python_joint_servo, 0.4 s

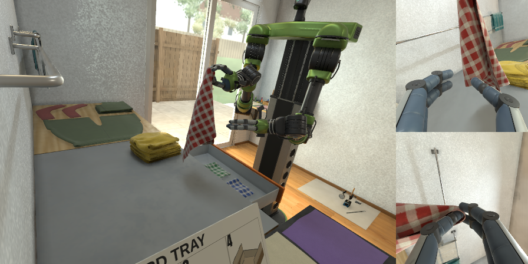R joints -40 26 108 -39 -73 29, 680 81 1319, 94 0 34, -34 0 94, 0, tips 0 -4 146, 12 3 148, -12 2 147. L joints 21 12 103 74 -101 6, 641 198 1126, 82 -57 -7, -55 -73 -42, 32, tips 0 25 145, 12 -24 147, -12 -25 146. Torso joints 678. Base. Camera 1238 724 1382, -59 -72 -36, -80 59 12
right.servo_j([-0.690, 0.451, 1.885, -0.673, -1.275, 0.500])
right.gripper.move(0.000)
right.move_thumb(0.000, -0.004, 0.146)
right.move_index(0.012, 0.003, 0.148)
right.move_middle(-0.012, 0.002, 0.147)
left.servo_j([0.358, 0.213, 1.795, 1.296, -1.764, 0.105])
left.gripper.move(0.032)
left.move_thumb(0.000, 0.025, 0.145)
left.move_index(0.012, -0.024, 0.147)
left.move_middle(-0.012, -0.025, 0.146)
torso.move(0.678)
base.move(0.000, 0.000, 0.000)

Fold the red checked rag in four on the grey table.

right.servo_j([-0.690, 0.451, 1.885, -0.675, -1.275, 0.500])
right.move_thumb(0.000, 0.028, 0.123)
right.move_index(0.012, -0.025, 0.131)
right.move_middle(-0.012, -0.023, 0.131)
left.move_index(0.012, -0.024, 0.146)
